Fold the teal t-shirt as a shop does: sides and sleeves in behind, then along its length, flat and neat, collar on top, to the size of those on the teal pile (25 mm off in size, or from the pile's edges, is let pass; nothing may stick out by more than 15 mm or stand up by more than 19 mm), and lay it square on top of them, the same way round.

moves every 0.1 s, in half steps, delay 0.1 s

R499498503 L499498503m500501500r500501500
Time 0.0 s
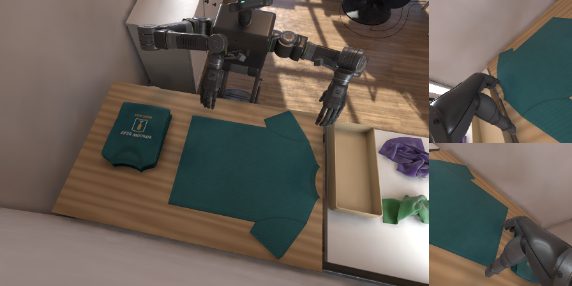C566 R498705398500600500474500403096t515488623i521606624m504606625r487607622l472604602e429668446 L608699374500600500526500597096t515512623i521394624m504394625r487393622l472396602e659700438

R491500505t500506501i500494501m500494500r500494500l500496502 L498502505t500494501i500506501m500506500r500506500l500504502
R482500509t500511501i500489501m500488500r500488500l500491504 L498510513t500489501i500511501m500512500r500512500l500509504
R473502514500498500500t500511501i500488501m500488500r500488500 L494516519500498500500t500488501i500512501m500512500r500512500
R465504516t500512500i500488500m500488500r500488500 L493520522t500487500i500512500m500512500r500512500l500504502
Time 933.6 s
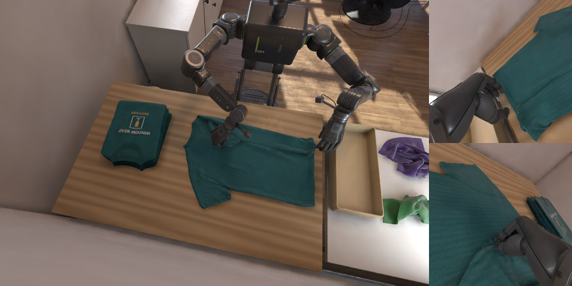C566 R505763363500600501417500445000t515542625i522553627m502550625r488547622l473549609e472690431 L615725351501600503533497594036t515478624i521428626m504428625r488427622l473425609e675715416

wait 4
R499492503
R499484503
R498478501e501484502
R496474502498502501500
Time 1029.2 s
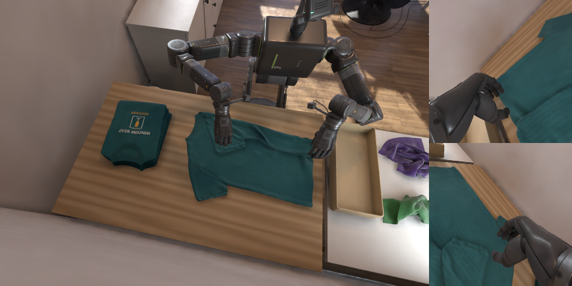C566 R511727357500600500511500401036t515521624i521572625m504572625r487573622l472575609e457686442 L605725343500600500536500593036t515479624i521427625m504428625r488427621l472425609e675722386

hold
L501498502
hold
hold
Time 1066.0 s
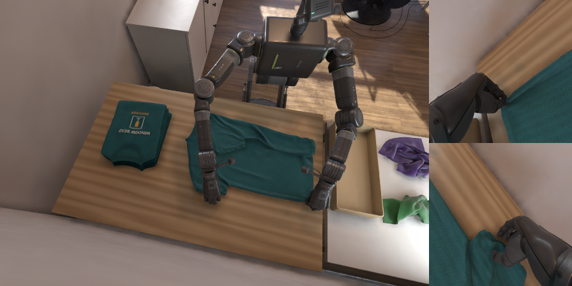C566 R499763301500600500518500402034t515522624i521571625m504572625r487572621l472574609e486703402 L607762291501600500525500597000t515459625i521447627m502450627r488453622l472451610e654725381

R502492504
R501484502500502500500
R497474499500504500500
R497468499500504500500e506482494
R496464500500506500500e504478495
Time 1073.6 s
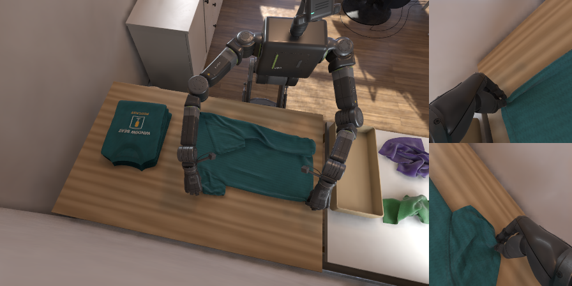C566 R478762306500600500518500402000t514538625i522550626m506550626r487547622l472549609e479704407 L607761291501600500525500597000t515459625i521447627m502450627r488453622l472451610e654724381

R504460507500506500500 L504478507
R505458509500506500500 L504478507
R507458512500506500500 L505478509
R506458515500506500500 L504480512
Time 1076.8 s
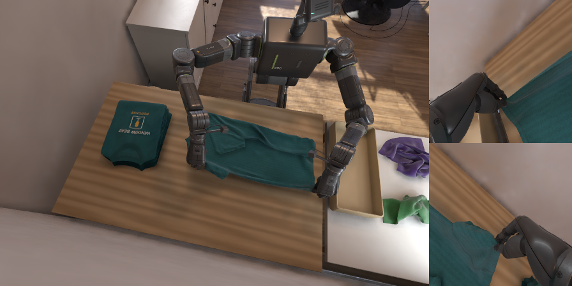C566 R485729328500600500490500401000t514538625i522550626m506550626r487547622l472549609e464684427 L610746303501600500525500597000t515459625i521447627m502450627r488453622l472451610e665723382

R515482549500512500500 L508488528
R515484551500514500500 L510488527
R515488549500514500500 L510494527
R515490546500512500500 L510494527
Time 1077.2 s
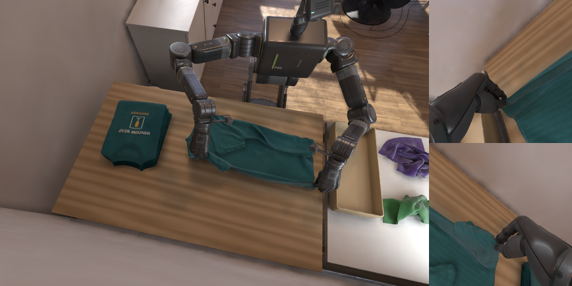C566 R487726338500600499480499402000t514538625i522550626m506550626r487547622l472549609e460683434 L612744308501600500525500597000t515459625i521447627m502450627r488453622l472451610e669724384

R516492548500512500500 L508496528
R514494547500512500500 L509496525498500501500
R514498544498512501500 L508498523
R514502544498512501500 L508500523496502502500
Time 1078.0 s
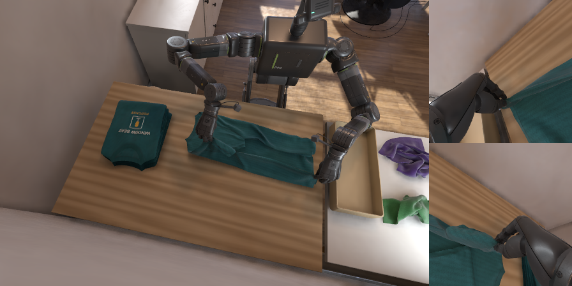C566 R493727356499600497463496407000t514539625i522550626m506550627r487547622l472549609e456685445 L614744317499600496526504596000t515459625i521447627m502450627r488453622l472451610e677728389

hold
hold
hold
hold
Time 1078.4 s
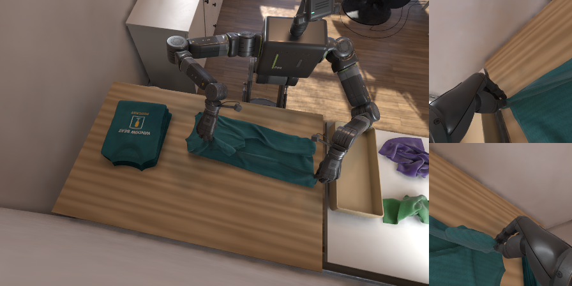C566 R493727357499600497462497408000t514539625i522550626m506550627r487547622l472549609e456685445 L614744317499600497526503596000t515459625i521447627m502450627r488453622l472451610e677728389

hold
hold
hold
hold
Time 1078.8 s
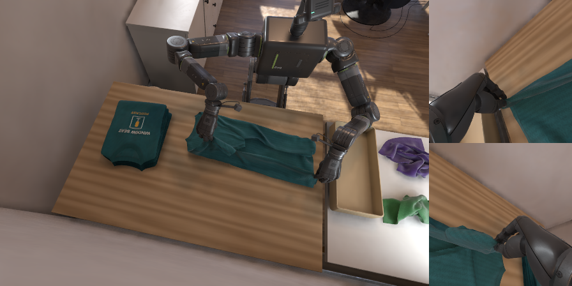C566 R493727357499600497462496408000t514539625i522550626m506550627r487547622l472549609e456685445 L614744317499600497526504596000t515459625i521447627m502450627r488453622l472451610e677728389

hold
hold
hold
hold
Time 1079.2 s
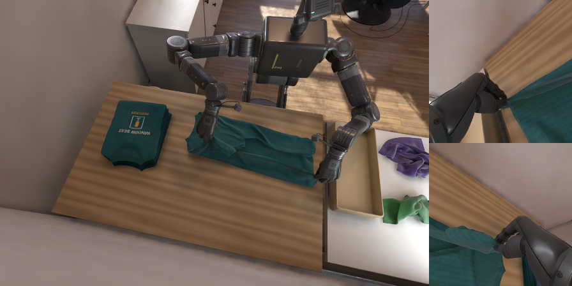C566 R493727357499600497462496408000t514539625i522550626m506550627r487547622l472549609e456685445 L614744317499600497526504596000t515459625i521447627m502450627r488453622l472451610e677728389

hold
R507500517498504501500 L505502509
R510506531498508501500 L507504517497500499500
R510508536498510501500 L507506521
R510510536498510501500 L507506521496500502500
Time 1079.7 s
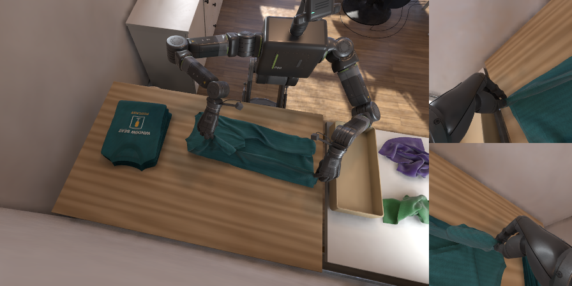C566 R494728361498600496459495409000t514539625i522550626m506550627r487547622l472549609e455685447 L615745320500600495527504596000t515459625i521447627m502450627r488453622l472451610e678729390

R511512533498510501500 L508508519
R510514531498510501500 L507508517498500501500
R510516531498510501500 L507508517498500501500
R509516529498508501500 L505510518498500501500
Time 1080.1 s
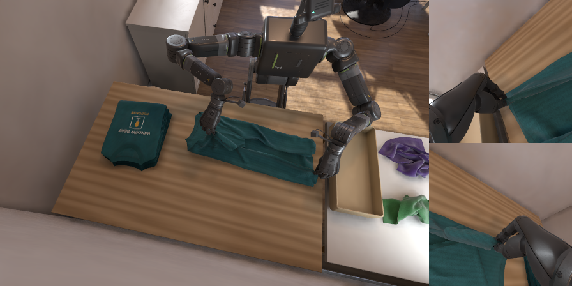C566 R496731367497600494452494413000t514539625i522550626m506550627r487547622l472549609e454687450 L616747323499600494527506596000t515459625i521447627m502450627r488453622l472451610e681731393

R510518528498508501500 L505512518496500500500
R510520528497510504500 L504512516496502500500
R510524528497510504500 L506514515496502502500
R510526527496508502500 L506512515495502503500
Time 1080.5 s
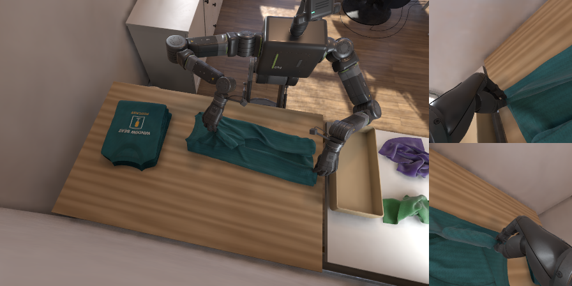C566 R497736373495600493446491416000t514539625i522550626m506550627r487547622l472549609e454689451 L616750326498600491527509596000t515459625i521447627m502450627r488453622l472451610e684734396

R507528526498508501500 L506514515
R506528524498508501500 L505514513496500500500
R507526521496508502500 L504514512494500501500
R508526519497508504500 L503514510
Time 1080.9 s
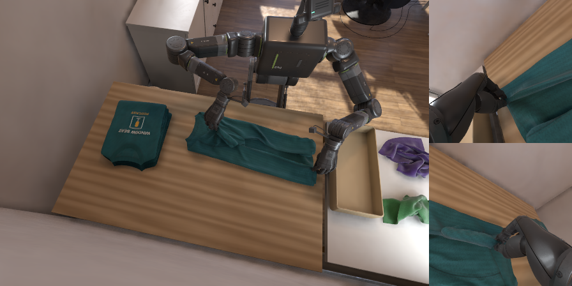C566 R499742378494599491441489420000t514539625i522550626m506550627r487547622l472549609e454691451 L617754329497599488528513595000t515459625i521447627m502450627r488453622l472451610e687736399

R508528519497506504500 L503512510496500502500
R506526515496506502500e501502493 L505512509495500503500
R504526516496506502500e505498488 L505512509
R505526513496506505500e503506485 L504510507496500500500
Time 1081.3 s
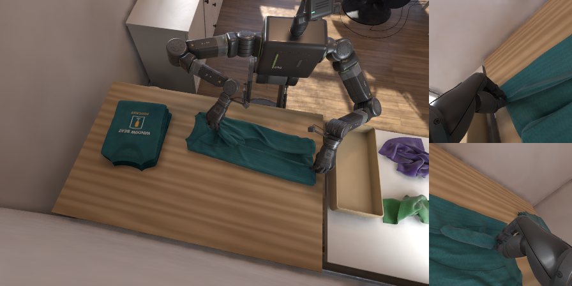C566 R500749381491599489438486423000t514539625i522550626m506550627r487547622l472549609e454692450 L618757330496599484528516595000t515459625i521447627m502450627r488453622l472451610e689738402

R504528512497506504500e501510486 L501510506496500500500
R505526509496504502500 L503508505496500502500
R504514507 L502506504
R503504505 L501500502498500501500
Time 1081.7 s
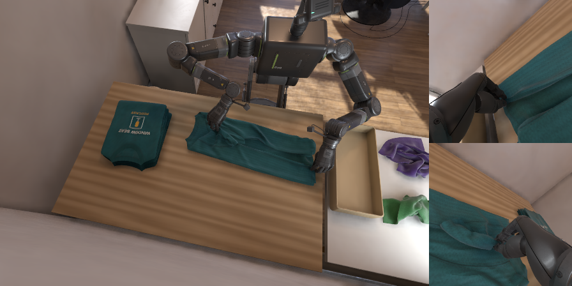C566 R500755383489598487435483426000t514539625i522550626m506550627r487547622l472549609e455694447 L618759331495598482527519594000t515459625i521447627m502450627r488453622l472451610e690740405

R501498502500502500500
hold
hold
R501498502
hold
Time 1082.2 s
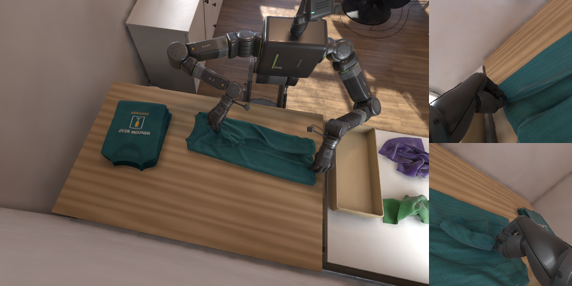C566 R500755383489598487435483426000t514539625i522550626m506550627r487547622l472549609e455694446 L618759331495598481528519594000t515459625i521447627m502450627r488453622l472451610e691740405

hold
R500500500
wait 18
R501500502 L501500502
R501504502 L502502504
R502508504 L502502504498500501500
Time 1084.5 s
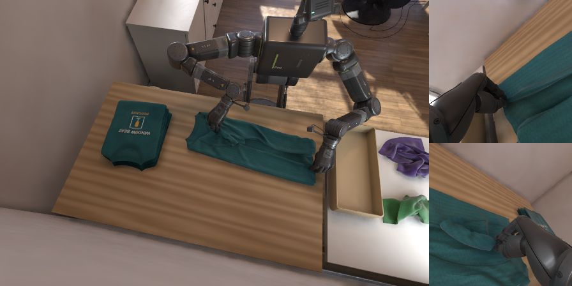C566 R500755383489598487435483426000t514539625i522550626m506550627r487547622l472549609e455694446 L618760331495598481528519594000t515459625i521447627m502450627r488453622l472451610e691740405

R502508504 L502502504
R501508502 L501502502498500501500
R501506502
L501500502
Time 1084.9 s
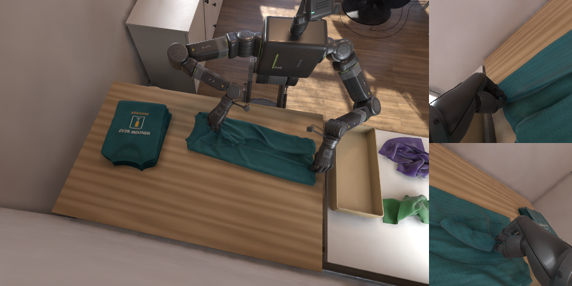C566 R500757383489598487435483426000t514539625i522550626m506550627r487547622l472549609e455695446 L618760332494598481527520594000t515459625i521447627m502450627r488453622l472451610e691741406

R501500502
hold
hold
hold
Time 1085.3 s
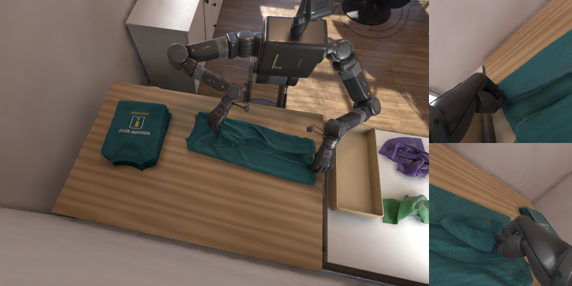C566 R500758383489598487435483426000t514539625i522550626m506550627r487547622l472549609e455695445 L618761332494598480527520594000t515459625i521447627m502450627r488453622l472451610e691741406

hold
hold
hold
L500498500
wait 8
R502498504502500499500t505537480i496478489 L502498504t505462479i498523489
R502498504504500498500t504525488i498489495m498495495r500506501l499506501 L503498505t503475488i499511495m502505495r499494501l499495500
R503496505504500498500t501502497i499506499m498511500r499516501l499513501 L504498507t501499497i500496498m501490499r499484501l499486501
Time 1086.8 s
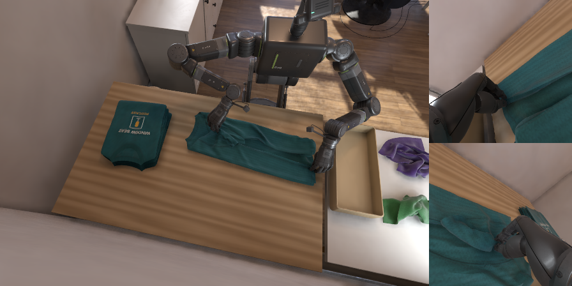C566 R500758384489599487435483426000t514539625i522550626m506550627r487547622l472549609e455695445 L618761332494598480528520594000t515459625i521446627m502450627r488453622l472451610e691741406

R503496505503500496500t501487500i500517500m498514500r499519500l499520501 L503498505502500499500t500516499i500486499m500481500r499480500l499478500
R505498504503500496500t501483500i499517500m499518500r501513500l501514500 L503498505t500519500i499486499m502485499r501487499l500484500
R506498506505500497500t501483501i498515499r501509499l501506499 L501498506t500518501i500487500m502489499r501491499l501493499
R506498506505500497500t500493500i499506499m500506499l501504499 L502498508502500499500t500507500i500495500m501497499l501497499
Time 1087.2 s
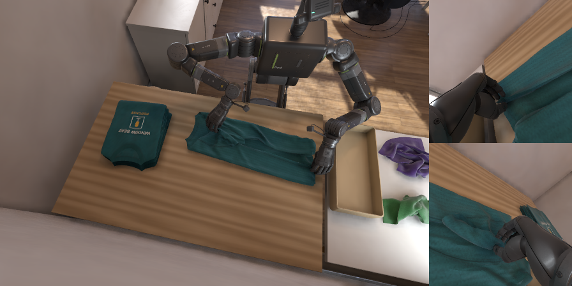C566 R501758384491599490434487426019t515530624i522564626m504564626r487565622l471568610e455695446 L618761332495598481528520594021t515470624i521435625m503434626r487435622l471431610e691741406

R506498506503500496500t500499500i499501500 L504498507t500501500i500499500m500499500e506492499
R506498506503500496500 L504496507t500499500
R508496507504500495500 L502496508502500499500
R508498507504500495500t500501500 L502496508t500499500
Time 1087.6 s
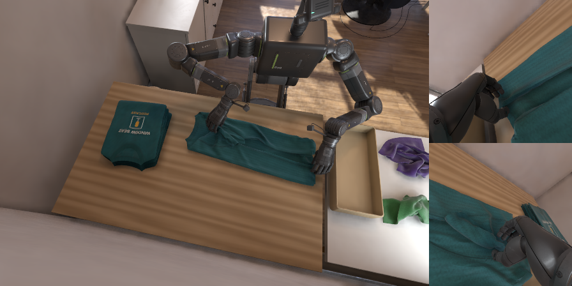C566 R502758385494600493434490425031t515523624i521570625m504570625r488570621l472571609e455695446 L619760334495598482528519594031t515477624i521430625m504430625r488430621l472428609e692740406

R506498506504498495500 L502496508503500501500
R506498508507498496500 L503496510504500500500
R508496507507498496500 L503496510
R510496506506498494500 L504496507504500498500
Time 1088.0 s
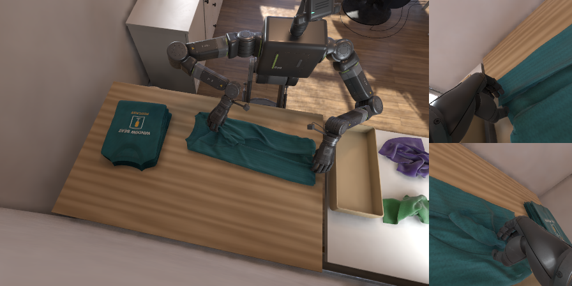C566 R503758387497600497434496425030t515524624i521569625m504570625r488570621l472571609e454694447 L619760335496599485528516595030t515476624i521431625m504430625r488430621l472428609e693739406

R511498508506498494500 L504496507504500498500
R512498510508498494500 L503494510504500498500
R512498510508498494500 L504494512504500500500
R512496510506498494500 L503492510504500500500
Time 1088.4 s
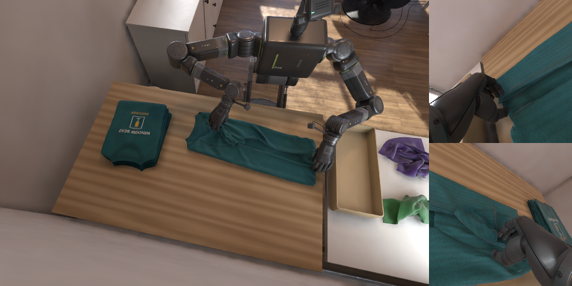C566 R506758388501600502436503424030t515524624i521569625m504570625r488570621l472571609e454694447 L620760337497599487528513595030t515476624i521431625m504430625r488430621l472428609e693739406

R513496507506498494500 L503492510504500498500
R509498504
hold
hold
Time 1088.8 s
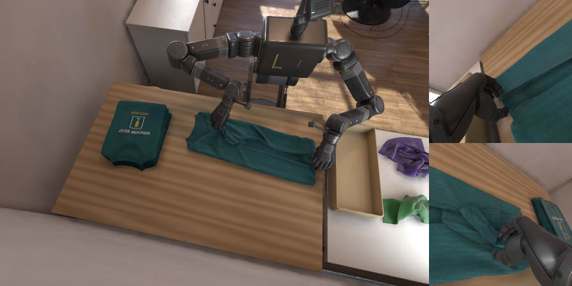C566 R508758390505600506437508423030t515524624i521569625m504570625r488570621l472571609e455693447 L620759339498599489528511595030t515476624i521431625m504430625r488430621l472428609e693738406

hold
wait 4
R496488502502502499500t500494500i500506500m500506500r500507500l500507500 L502492504501498502500t500506500i500494500m500494500r500494500l500494500
R492478502503502496500t500488500i500512500m500511500r500512500l501510500 L502486504503496501500t500512500i500489500m500489500r500488500l501491500
R489474501504504495500t500486500i500514500m500513500r500513500l501511500 L502482504502494499500t500512500i500488500m500488500r500488500l500488500
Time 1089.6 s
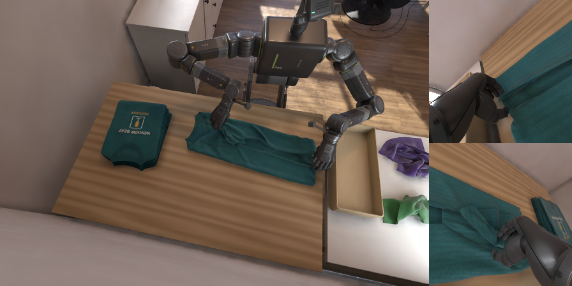C566 R507757390506600507436509424036t515522624i521573626m504573625r488573622l472575610e454693447 L620758339497599490527510596036t515478624i521427625m504427625r488427621l472425609e693738405

R491474500504504495500r500509500 L501482506502494499500
R495478496505506497500l500505500 L503482505502494499500i500497500m500497500
R502480490505506497500l500503500 L503480505504492498500
R509482484504508495500 L503482505504492500500
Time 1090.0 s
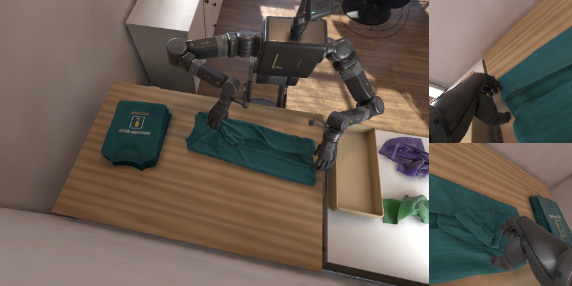C566 R506752389509599511434514426059t515510624i521584626m504584625r487584622l473585610e454692449 L621754340499600491523509597056t515488624i521418625m504418625r488417621l472415609e692737404

R516484478504508495500e508480468 L501484506503490501500
R522484473503508496500 L504484507502490499500
R528486467503510496500 L504484507502490499500
R530488464504510495500 L504484507500490500500
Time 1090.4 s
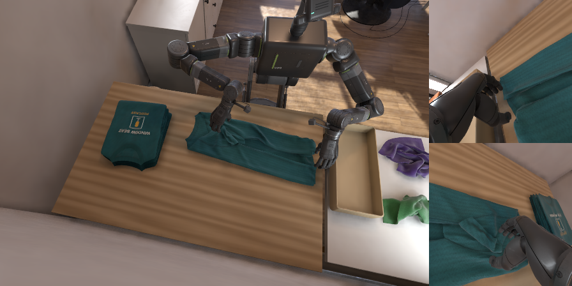C566 R510748383514598513429519432060t515509624i521584626m504584625r487585622l473586610e457688440 L621751341499600494515506599056t515489624i521418625m504418625r488417621l472415609e690736401

R530492464504510495500 L505486509500488500500
R527494465503508496500 L505486509502488499500
R525498466503508496500 L502488508503490501500
R523506467504508495500 L502488508503490501500
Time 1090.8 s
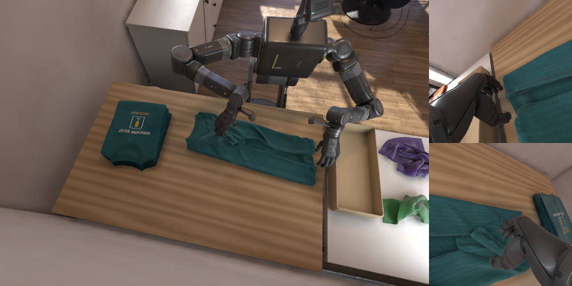C566 R516748376517597515426522437060t515509624i521584626m504584625r488585622l473586610e461686432 L622749342500600494507506600056t515489624i521418625m504418625r488417621l472415609e689735400

R523512467504508495500 L504490507502490499500
R518514475503508496500 L504492507500490500500
R513516482501506497500 L505494509500492500500
R505516493501504497500 L505494509502492499500
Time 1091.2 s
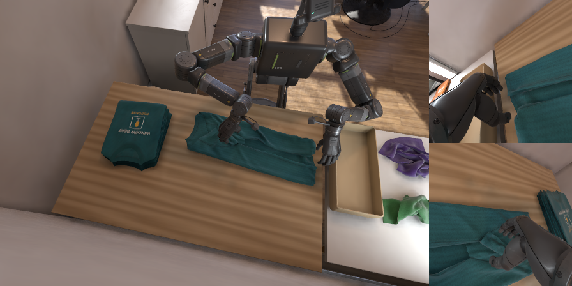C566 R520751369521596517423527442060t515509624i521584626m504584625r488585622l473586610e466686423 L622747343500600495500505600056t515489624i521418625m504418625r488417621l472415609e687735399

R502518499e501500497 L504494507502492499500
R499520503 L501496506500494500500
R501518502 L500498504500496500500
R501512502 L502500504
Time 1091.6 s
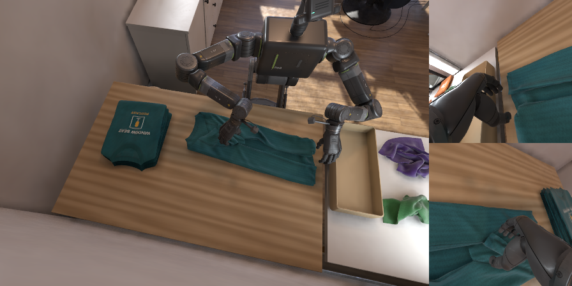C566 R520755369522596517423528443060t515509624i521584626m504584625r488585622l473586610e467687422 L623746345501600496495504600056t515489624i521418625m504418625r488417621l472415609e687735398

L501498502500498500500
hold
hold
hold
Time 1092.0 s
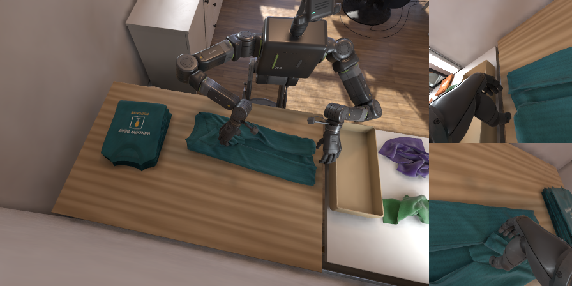C566 R520756368522596517423528443060t515509624i521584626m504584625r488585622l473586610e467688422 L623746345501600496493504600056t515489624i521418625m504418625r488417621l472415609e686735398

R505498504
R509498509
R513500511
R515500512
R516500514
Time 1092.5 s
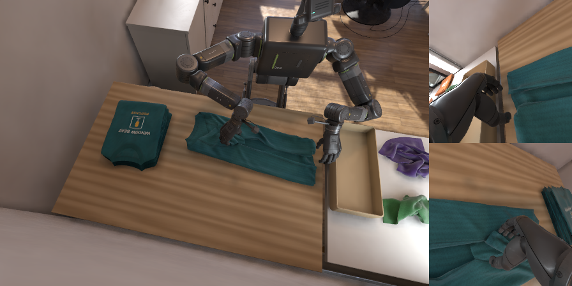C566 R522756370522596517423528443060t515509624i521584626m504584625r488585622l473586610e467688421 L623746345501600496493504600056t515489624i521418625m504418625r488417621l472415609e686735398

R517498516498500501500
R517498516497498504500
R520498517496498505500
R521498518497498506500
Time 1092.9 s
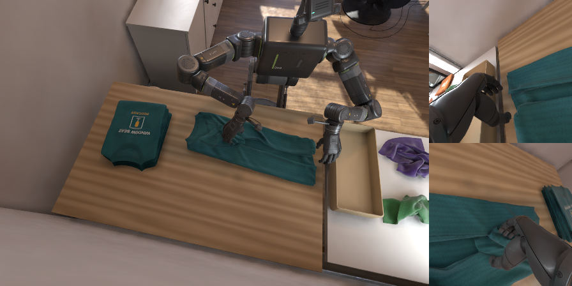C566 R525757372521597516423526442060t515509624i521584626m504584625r488585622l473586610e468688420 L623746345501600496493504600056t515489624i521418625m504418625r488417621l472415609e686735398

R522498520497498506500
R521500518496498505500
R520500517496498505500 L501498502
R518498517496498505500
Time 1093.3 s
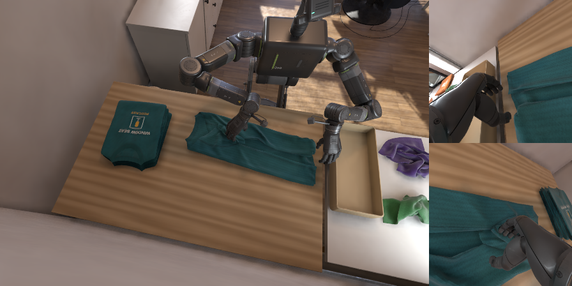C566 R530757376517598513423521440060t515509624i521584626m504584625r488585622l473586610e471688416 L623746345501600496493504600056t515489624i521418625m504418625r488417621l472415609e686735398

R517498516496500505500
R517498516496498505500
R515498512497498504500
R513498511497498504500
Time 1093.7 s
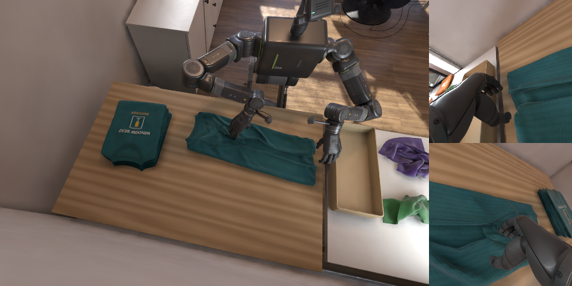C566 R534757379512599509423516439060t515509624i521584626m504584625r488585622l473586610e474687412 L623746345501600496493504600056t515489624i521418625m504418625r488417621l472415609e686735398

R510498511
R506498508499500503500
hold
hold
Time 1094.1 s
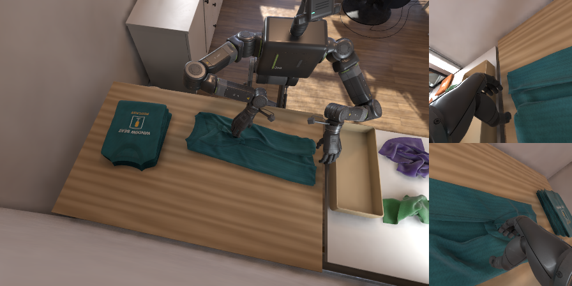C566 R535757381511599509423514438060t515509624i521584626m504584625r488585622l473586610e476687411 L623746345501600496493504600056t515489624i521418625m504418625r488417621l472415609e686735398

hold
R502500504
R506502508
R511502512e507496492
R514500513e511494490
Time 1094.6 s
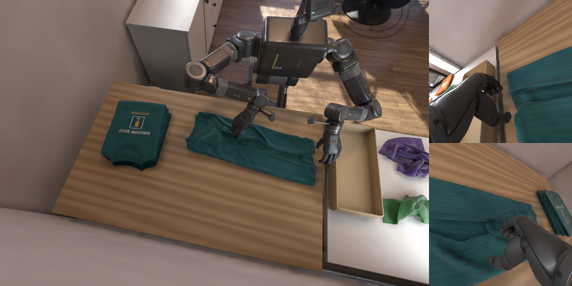C566 R536757381510599509423514438060t515509624i521584626m504584625r488585622l473586610e477687410 L623746345501600496493504600056t515489624i521418625m504418625r488417621l472415609e686735398

R514500513
R514498513
R511498512
R508498511
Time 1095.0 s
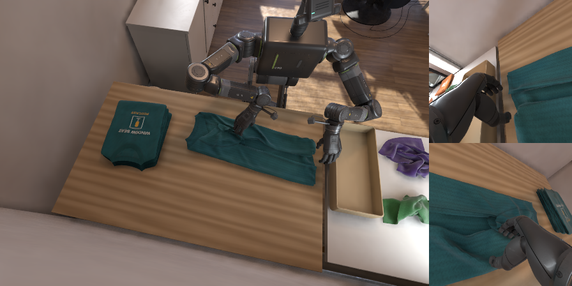C566 R539758384510599508423513438060t515509624i521584626m504584625r488585622l473586610e479687408 L623746345501600496493504600056t515489624i521418625m504418625r488417621l472415609e686735398

hold
R502498504
hold
hold
hold
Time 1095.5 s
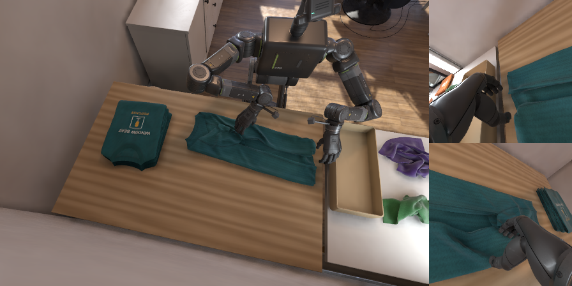C566 R540758385510599509423514438060t515509624i521584626m504584625r488585622l473586610e480687407 L623746345501600496493504600056t515489624i521418625m504418625r488417621l472415609e686735398

hold
R500488504500498500500
R502478508500496500500
R502470508500494500500
R498468505500492500500
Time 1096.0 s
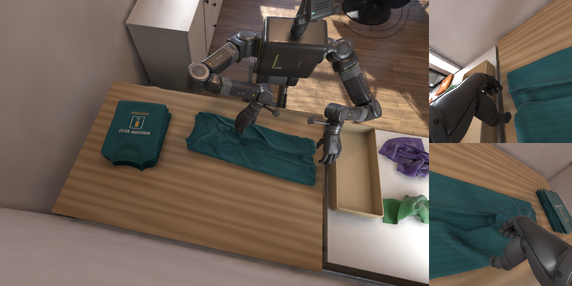C566 R540755386510599509424514437060t515509624i521584626m504584625r488585622l473586610e479686408 L623746345501600496493504600056t515489624i521418625m504418625r488417621l472415609e686735398

R492468502496490502500
R485470501496488502500
R476472497497488504500
R469474496496488505500
